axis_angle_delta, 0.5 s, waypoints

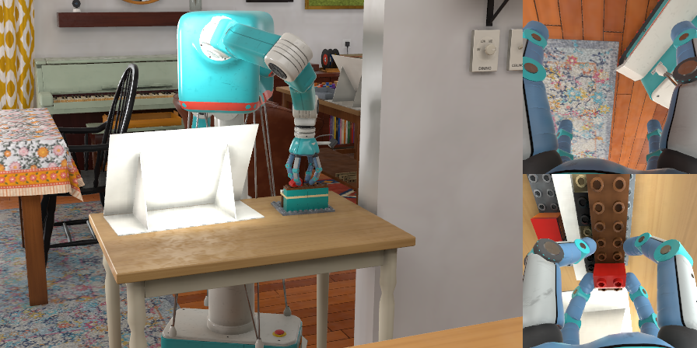R 272 -264 836, -2 -1 -100, -37 -93 2, 40, tips 0 -26 123, 26 0 123, 0 28 123, -28 0 123. L -131 349 475, 7 -3 -100, 97 -22 8, 126, tips 0 73 123, 73 0 123, 0 -73 123, -73 0 123. Base. Camera 471 -2310 1339, -15 96 -23, 99 16 0

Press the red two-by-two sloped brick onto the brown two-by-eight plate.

right position: 0.0 0.0 -1.0; rotation: 0.48 -0.83 0.27 0.1; gripper: 2.5; thumb: 0.0 0.0 0.0; index: 0.0 0.0 0.0; middle: 0.0 -1.8 -0.7; ring: 1.8 0.0 -0.6
left position: 0.0 0.0 0.0; rotation: 0.08 1.00 -0.02 0.1
base: 0.0 0.0 0.0
